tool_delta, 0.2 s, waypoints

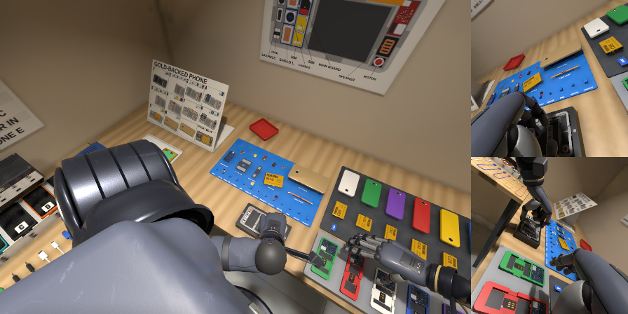R 361 627 129, -19 97 18, -70 -26 67, 96, tips 15 -12 123, 21 106 124, 4 106 125, -13 107 122, -28 104 102. L 133 669 225, 10 99 6, -23 8 -97, 11, tips 17 -29 107, 17 -65 108, 7 -43 74, -10 -40 66, -22 -39 59. Base. Head 51 51. Camera 717, 0 78 63, 100 0 0

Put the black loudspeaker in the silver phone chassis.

R500501500t500500500 L494458497499502506501t500500500i500500500m500500500r500500500l500500500 B500500500 E499500
